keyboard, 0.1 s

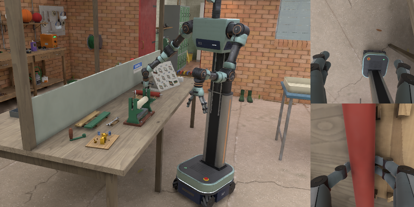R -59 765 2705, 9 95 29, -29 31 -91, 41, tips 0 -29 145, 12 30 146, -12 30 146. L 292 596 1775, 0 100 0, -67 0 74, 126, tips 0 75 145, 12 -74 147, -12 -74 147. Base. Camera 800, 1 31 95, 100 -3 0

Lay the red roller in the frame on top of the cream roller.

R> x16 thumb 0 1 -1 index 0 -2 0 middle 0 -3 -1
